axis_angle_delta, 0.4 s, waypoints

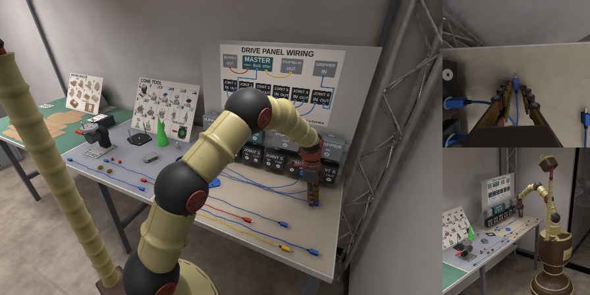R 700 -128 24, 5 -19 -98, -97 -25 0, 24. Base. Camera -60 -323 736, 62 58 -54, 67 -74 -3

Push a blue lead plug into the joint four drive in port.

position: 0.0 0.0 0.0; gripper: 0.0
